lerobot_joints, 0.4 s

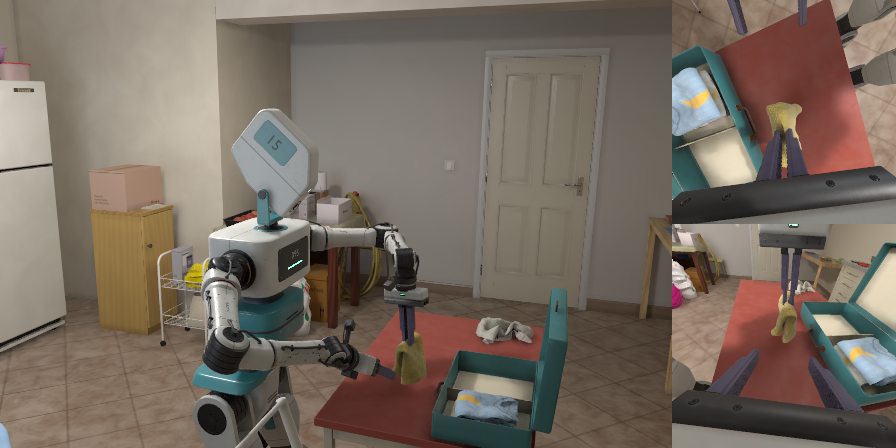R joints 66 58 -93 118 99 -21 -36, 419 -34 140, 21 82 -53, 97 -25 0, 90. L joints 87 40 -88 107 84 -88 -35, 461 156 165, 8 -2 -100, -98 19 -9, 8. Torso joints 389. Base. Camera 878 -1539 895, -35 91 -21, 93 36 0
{"right_j1.pos": 66.4, "right_j2.pos": 58.3, "right_j3.pos": -93.2, "right_j4.pos": 118.1, "right_j5.pos": 98.6, "right_j6.pos": -21.1, "right_j7.pos": -36.1, "right_grip.pos": 71, "left_j1.pos": 87.2, "left_j2.pos": 40.5, "left_j3.pos": -88.1, "left_j4.pos": 107.0, "left_j5.pos": 83.8, "left_j6.pos": -87.8, "left_j7.pos": -34.7, "left_grip.pos": 6, "t1.pos": 388.6, "forward.pos": 0.0, "left.pos": 0.0, "turn_left.pos": 0.0}

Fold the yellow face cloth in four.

{"right_j1.pos": 66.4, "right_j2.pos": 58.4, "right_j3.pos": -93.2, "right_j4.pos": 118.1, "right_j5.pos": 98.5, "right_j6.pos": -21.1, "right_j7.pos": -35.9, "right_grip.pos": 71, "left_j1.pos": 87.2, "left_j2.pos": 40.5, "left_j3.pos": -88.1, "left_j4.pos": 107.1, "left_j5.pos": 83.7, "left_j6.pos": -87.7, "left_j7.pos": -34.5, "left_grip.pos": 4, "t1.pos": 388.6, "forward.pos": -1.0, "left.pos": 0.0, "turn_left.pos": 0.0}
